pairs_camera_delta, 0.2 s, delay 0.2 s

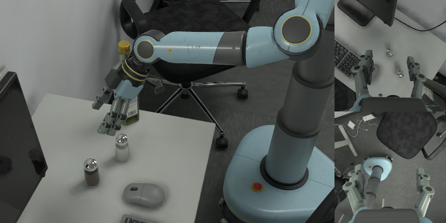R 126 -656 1740, -2 70 71, 41 -64 64, 104. L -161 18 1216, -55 71 44, -36 -67 65, 75. Camera 1870, 2 -70 -71

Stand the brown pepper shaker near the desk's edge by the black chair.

R: position x=-1 y=+33 z=+33 | L: position x=-2 y=+33 z=+33
